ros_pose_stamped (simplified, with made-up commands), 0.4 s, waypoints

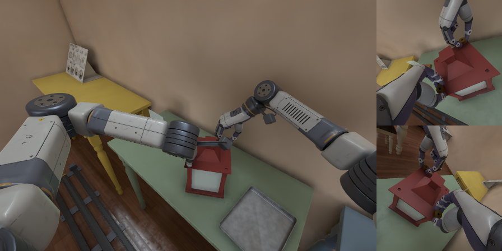R 614 56 972, 0 0 -100, -27 96 0, 16, tips 15 32 124, 24 62 125, 6 63 125, -10 43 56, -22 42 51. L 466 156 971, 0 0 -100, -95 -32 0, 16, tips 15 -31 124, 24 -61 125, 7 -63 124, -10 -43 56, -22 -42 51. Base. Camera 130 31 1409, 73 28 -62, 36 -93 0
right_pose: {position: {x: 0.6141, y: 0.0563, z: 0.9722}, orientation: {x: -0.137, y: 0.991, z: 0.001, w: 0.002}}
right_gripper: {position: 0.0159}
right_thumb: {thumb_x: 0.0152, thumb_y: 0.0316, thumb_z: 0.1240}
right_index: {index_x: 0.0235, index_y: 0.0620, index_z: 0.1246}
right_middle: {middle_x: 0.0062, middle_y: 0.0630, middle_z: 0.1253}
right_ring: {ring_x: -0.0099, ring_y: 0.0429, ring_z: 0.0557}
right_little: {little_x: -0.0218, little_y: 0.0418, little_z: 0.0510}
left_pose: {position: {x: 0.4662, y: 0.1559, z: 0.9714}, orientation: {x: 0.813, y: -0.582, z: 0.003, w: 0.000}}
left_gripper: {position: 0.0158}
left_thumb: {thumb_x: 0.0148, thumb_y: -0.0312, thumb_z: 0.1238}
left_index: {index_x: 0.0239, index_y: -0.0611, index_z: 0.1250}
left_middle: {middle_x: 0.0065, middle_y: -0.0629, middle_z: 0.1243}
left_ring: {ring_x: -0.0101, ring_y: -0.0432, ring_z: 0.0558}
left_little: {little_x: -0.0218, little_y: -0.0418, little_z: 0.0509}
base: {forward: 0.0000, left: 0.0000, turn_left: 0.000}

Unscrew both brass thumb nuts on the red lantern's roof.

right_pose: {position: {x: 0.6159, y: 0.0571, z: 0.9722}, orientation: {x: -0.053, y: 0.999, z: -0.002, w: 0.001}}
right_gripper: {position: 0.0178}
right_thumb: {thumb_x: 0.0156, thumb_y: 0.0293, thumb_z: 0.1241}
right_index: {index_x: 0.0236, index_y: 0.0643, index_z: 0.1245}
right_middle: {middle_x: 0.0063, middle_y: 0.0650, middle_z: 0.1253}
right_ring: {ring_x: -0.0099, ring_y: 0.0428, ring_z: 0.0562}
right_little: {little_x: -0.0213, little_y: 0.0412, little_z: 0.0513}
left_pose: {position: {x: 0.4666, y: 0.1569, z: 0.9715}, orientation: {x: 0.763, y: -0.646, z: 0.003, w: 0.000}}
left_gripper: {position: 0.0179}
left_thumb: {thumb_x: 0.0149, thumb_y: -0.0288, thumb_z: 0.1239}
left_index: {index_x: 0.0233, index_y: -0.0640, index_z: 0.1251}
left_middle: {middle_x: 0.0063, middle_y: -0.0658, middle_z: 0.1246}
left_ring: {ring_x: -0.0102, ring_y: -0.0432, ring_z: 0.0549}
left_little: {little_x: -0.0214, little_y: -0.0417, little_z: 0.0509}
base: {forward: 0.0003, left: 0.0009, turn_left: -0.001}
